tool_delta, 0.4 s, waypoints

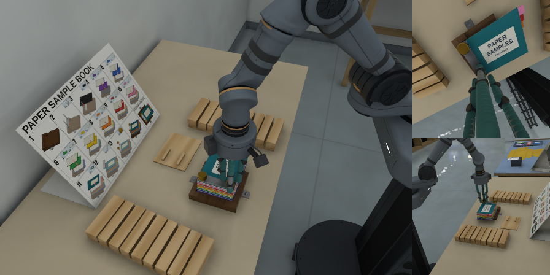R 61 737 558, 0 100 0, 13 0 99, 33. Base. Camera 832, 0 72 70, 100 0 0

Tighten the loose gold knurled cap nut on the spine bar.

R500500500500500400500
